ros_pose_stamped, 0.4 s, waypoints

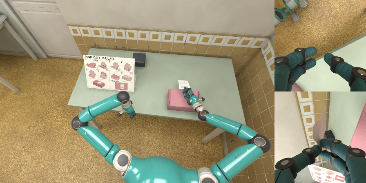R 657 -96 194, 85 49 -18, -19 -3 -98, 0, tips 0 -6 145, 12 7 146, -12 7 146. L 398 261 172, -1 -9 -100, 52 85 -8, 12, tips 0 15 146, 12 -14 147, -12 -14 147. Base. Camera 14 93 1174, 49 14 -86, 21 -98 -3
right_pose: {position: {x: 0.6573, y: -0.0956, z: 0.1939}, orientation: {x: -0.651, y: 0.410, z: -0.301, w: 0.564}}
right_gripper: {position: 0.0000}
right_thumb: {thumb_x: 0.0000, thumb_y: -0.0056, thumb_z: 0.1449}
right_index: {index_x: 0.0115, index_y: 0.0069, index_z: 0.1458}
right_middle: {middle_x: -0.0115, middle_y: 0.0073, middle_z: 0.1462}
left_pose: {position: {x: 0.3984, y: 0.2614, z: 0.1724}, orientation: {x: 0.268, y: 0.962, z: -0.045, w: 0.008}}
left_gripper: {position: 0.0121}
left_thumb: {thumb_x: 0.0000, thumb_y: 0.0151, thumb_z: 0.1458}
left_index: {index_x: 0.0115, index_y: -0.0140, index_z: 0.1465}
left_middle: {middle_x: -0.0115, middle_y: -0.0143, middle_z: 0.1469}
base: {forward: 0.0000, left: 0.0000, turn_left: 0.000}

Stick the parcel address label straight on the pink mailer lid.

right_pose: {position: {x: 0.6589, y: -0.0947, z: 0.1928}, orientation: {x: -0.651, y: 0.410, z: -0.301, w: 0.563}}
right_thumb: {thumb_x: 0.0000, thumb_y: 0.0028, thumb_z: 0.1401}
right_index: {index_x: 0.0115, index_y: 0.0000, index_z: 0.1430}
right_middle: {middle_x: -0.0115, middle_y: 0.0010, middle_z: 0.1437}
left_pose: {position: {x: 0.3999, y: 0.2621, z: 0.1716}, orientation: {x: 0.268, y: 0.962, z: -0.046, w: 0.008}}
left_gripper: {position: 0.0120}
left_thumb: {thumb_x: 0.0000, thumb_y: 0.0156, thumb_z: 0.1459}
left_index: {index_x: 0.0115, index_y: -0.0137, index_z: 0.1465}
left_middle: {middle_x: -0.0115, middle_y: -0.0142, middle_z: 0.1470}
base: {forward: -0.0367, left: -0.0042, turn_left: -0.061}
